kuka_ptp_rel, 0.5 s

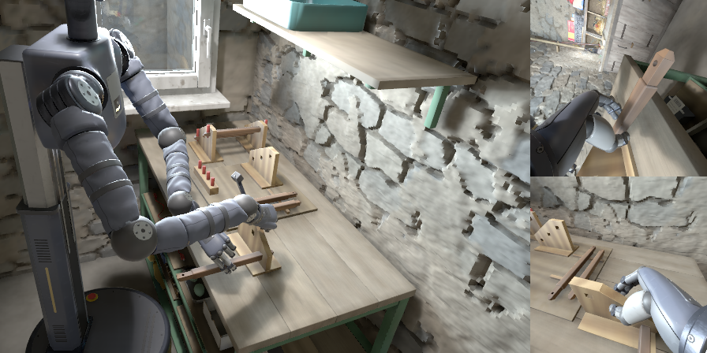R joints 37 42 -58 92 71 -37 23, 534 -98 119, -18 52 -84, 94 34 1, 13, tips 15 32 124, 24 59 126, 6 60 125, -10 43 56, -22 42 51. L joints 35 -7 -88 74 -16 -54 24, 447 -212 49, 58 13 -80, -36 93 -11, 33, tips 15 -23 124, 24 -71 125, 6 -70 125, -10 -40 64, -22 -40 58. Torso joints 819. Base. Camera 368 -1132 907, 14 85 -51, 99 -10 12

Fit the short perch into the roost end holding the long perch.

R: GRIP(0.5)
R: SET_thumb({thumb_x 1.0, thumb_y -0.6, thumb_z 0.6})
R: SET_index({index_x -0.8, index_y -1.8, index_z -0.7})
L: PTP_REL {A1 -0.12, A2 0.17, A3 0.10, A4 2.78, A5 0.40, A6 -2.48, A7 -0.95}
L: GRIP(32.8)
L: SET_ring({ring_x 0.0, ring_y 0.0, ring_z 1.6})
L: SET_little({little_x 0.8, little_y 1.0, little_z 1.1})
